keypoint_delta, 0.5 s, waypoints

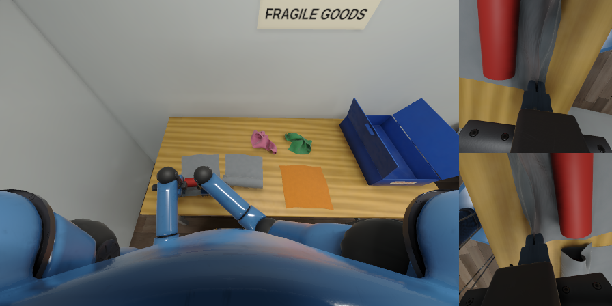R -106 793 259, 0 100 3, -3 -3 100, 2. L -250 796 257, 0 100 3, 4 3 -100, 2. Base. Head 0 58. Camera 866, 0 85 53, 100 0 0

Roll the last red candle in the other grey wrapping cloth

R498482535501500500501501492 L499483533500500500500501491 B500500500
